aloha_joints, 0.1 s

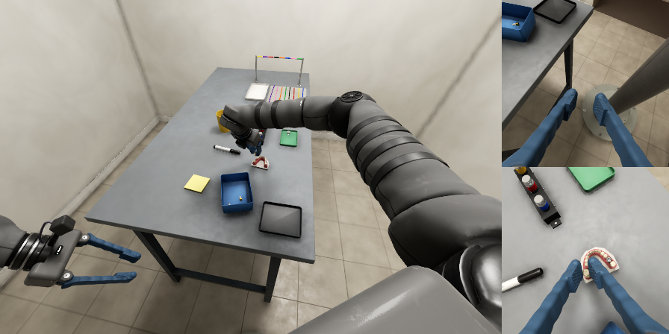R joints 89 28 -109 70 -142 93 79, 702 -308 79, 27 -42 -87, -84 -54 0, 9. L joints 61 68 -75 121 -84 72 -86, 370 157 133, -19 -70 -69, -97 26 0, 26. Camera 96 -32 630, 66 -28 -70, -39 -92 0
[1.060, 1.193, -1.303, 2.106, -1.458, 1.248, -1.505, 0.21, 1.554, 0.490, -1.909, 1.225, -2.479, 1.622, 1.384, 0.07]

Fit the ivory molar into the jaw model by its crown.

[1.060, 1.193, -1.303, 2.106, -1.457, 1.248, -1.506, 0.21, 1.521, 0.482, -1.906, 1.190, -2.489, 1.592, 1.399, 0.07]
